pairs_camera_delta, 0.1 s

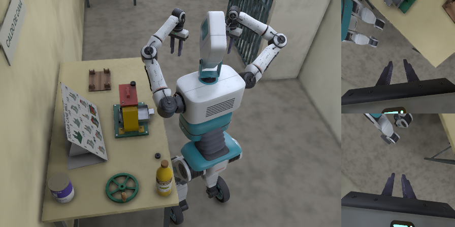R 349 -394 1970, -4 68 73, -84 -42 35, 24. L 33 -378 1949, -4 68 73, -87 -38 31, 39. Base. Camera 2251, 4 -68 -73

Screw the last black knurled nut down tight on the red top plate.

R: position x=+1 y=+1 z=-3 rotation rx=+0.2 ry=+0.0 rz=+0.0 | L: position x=+1 y=+0 z=-3 rotation rx=+0.2 ry=+0.0 rz=+0.0 | base forward=-31 left=+0 turn_left=+0.1
